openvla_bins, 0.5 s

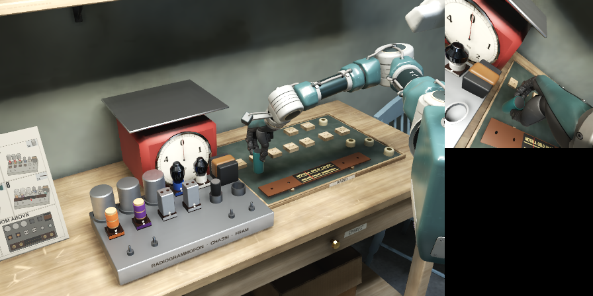R 104 16 1318, 2 87 49, -44 -43 79, 25, tips 15 26 124, 24 67 125, 6 66 125, -10 40 59, -21 40 54. Base. Camera 779, -3 -87 -49

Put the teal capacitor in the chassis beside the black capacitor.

86 135 55 128 147 139 28 128 128 128 128 128 128 128 128 128 128 129 126 127 129 126 128 128 128
